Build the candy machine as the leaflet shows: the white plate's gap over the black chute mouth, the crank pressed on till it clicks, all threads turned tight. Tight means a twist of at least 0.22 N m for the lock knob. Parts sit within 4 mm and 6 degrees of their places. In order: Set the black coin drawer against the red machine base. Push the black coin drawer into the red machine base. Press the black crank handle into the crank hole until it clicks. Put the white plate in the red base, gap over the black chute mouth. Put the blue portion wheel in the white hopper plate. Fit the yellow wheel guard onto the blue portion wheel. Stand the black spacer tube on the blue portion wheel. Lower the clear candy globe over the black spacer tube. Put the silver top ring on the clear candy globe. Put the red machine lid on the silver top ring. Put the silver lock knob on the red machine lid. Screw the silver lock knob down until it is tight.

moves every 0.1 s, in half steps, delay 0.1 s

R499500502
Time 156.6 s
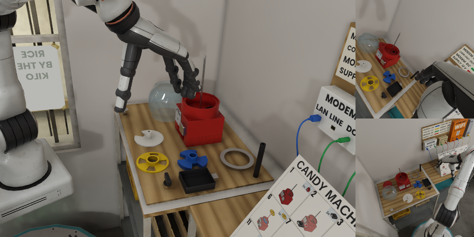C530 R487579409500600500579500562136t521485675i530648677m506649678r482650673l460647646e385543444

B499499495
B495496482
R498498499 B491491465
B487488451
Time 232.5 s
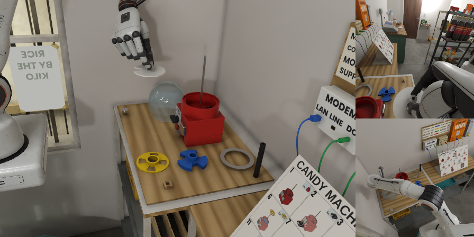C530 R477596508542591494485500401005t520548676i522585678m509564589r486561579l469560572e396510461

R521488485502466500500
R521488485502464500500
R521490483500464500500
R523490483500464498500
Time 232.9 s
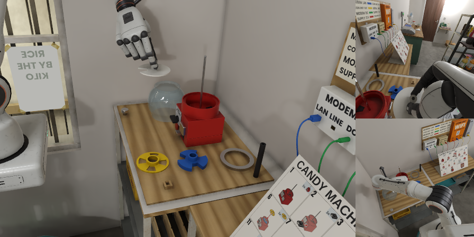C530 R482594506541591506512501401005t520548676i522585678m509564589r486561579l469560572e391506451

R523488485500464498500
R523488483500464500500
R523488483500464500500
R523490483500464498500
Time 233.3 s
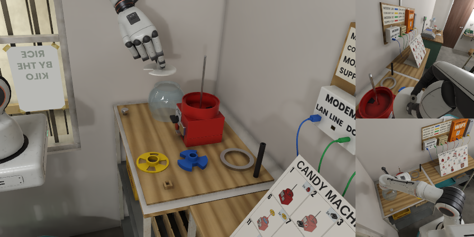C530 R487593503538591516539500408005t520548676i522585678m509564589r486561579l469560572e385503442

R523490483500464498500
R523490485500464498500
R525488485502462500500
R525488485502462500500
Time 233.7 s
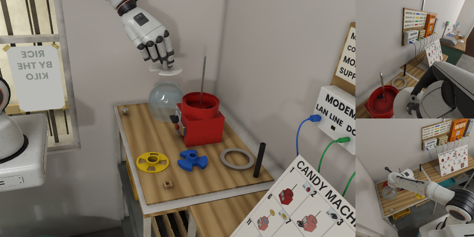C530 R493591501533591526563500422005t520548676i522585678m509564589r486561579l469560572e380502434

R525488483500464498500
R525490485500464498500
R525490485500464500500
R525490485500464500500
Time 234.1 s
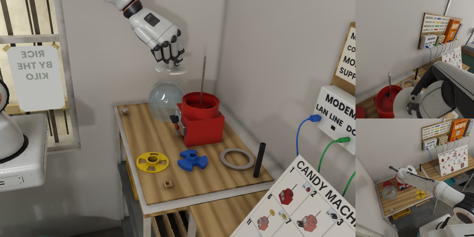C530 R498589499523591535582501443005t520548676i522585678m509564589r486561579l469560572e376501429

R525488487502464498500
R527488487502464498500
R525488485502466498500
R523490487502470500500
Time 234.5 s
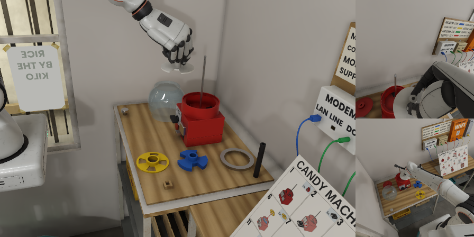C530 R503588497513591540595501467005t520548676i522585678m509564589r486561579l469560572e375501429

R523490487500472500500
R523492489500472498500t503514496
R523492489502470498500
R523492489502470500500
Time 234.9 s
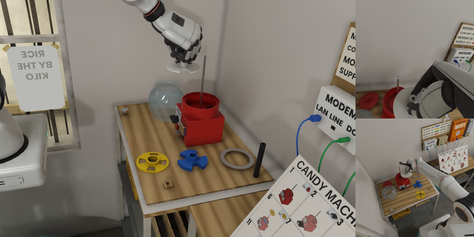C530 R507586495504591541599501489005t520548676i522585678m509564589r486561579l469560572e379502430

R523488489502468500500
R524490491502466500500
R525490489500464498500
R527490489500464500500
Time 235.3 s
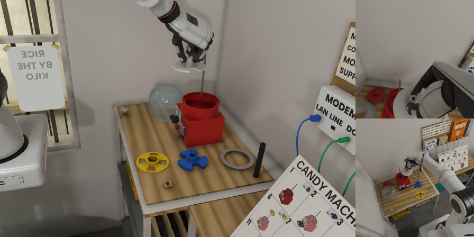C530 R512584493493591541599501514005t520548676i522585678m509564589r486561579l469560572e389503432

R526490491502464500500
R526490491502464500500
R525490489502464500500
R525490489502464500500
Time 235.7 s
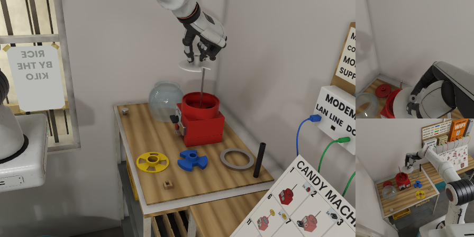C530 R518582491482591538591501541005t520548676i522585678m509564589r486561579l469560572e402506432

R525492489502464500500
R526492491502464500500
R526490493500464500500
R524490493500464500500
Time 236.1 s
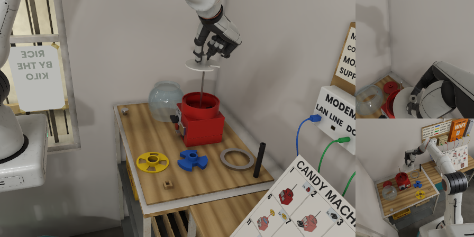C530 R523581489473591532576500564005t520548676i522585678m509564589r486561579l469560572e418513432

R524490491500464502500
R524492491502464502500
R522492493502466502500
R516494495500474502500
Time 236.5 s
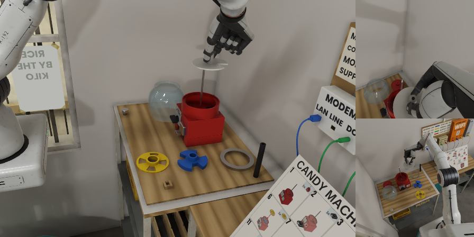C530 R529579487465591523556500583005t520548676i522585678m509564589r486561579l469560572e435525433

R510494495500484500500
R504496498502492500500
hold
hold
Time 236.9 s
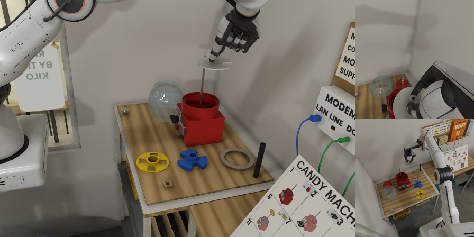C530 R531578486463591520546500589005t520548676i522585678m509564589r486561579l469560572e441531433

hold
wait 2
R496498500
R494498500
Rt504514496
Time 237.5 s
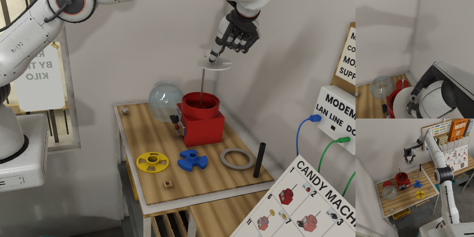C530 R531579486462590520547500589005t520548676i522585678m509564589r486561579l469560572e440531433

hold
hold
B502502500
B511509500
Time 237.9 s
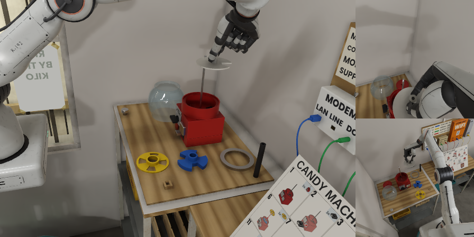C530 R531578486462590520547500589005t522548676i522585678m509564589r486561579l469560572e440530434

B523518499
B532526499
R500502506498498502500 B534528499
B529524499
